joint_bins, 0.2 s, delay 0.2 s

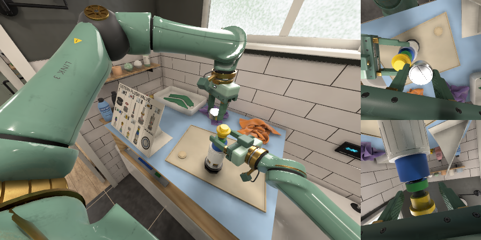R joints 47 27 -59 114 44 -36 26, 480 66 1109, 49 85 -19, -86 50 0, 75. L joints 126 21 -116 84 151 -97 47, 502 110 1185, 0 -1 -100, 59 81 -1, 48. Torso joints 395. Base. Camera 122 43 1443, 68 38 -63, 49 -87 0

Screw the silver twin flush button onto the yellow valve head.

128 128 128 128 128 128 128 173 125 124 128 129 125 132 131 88 128 128 128 128
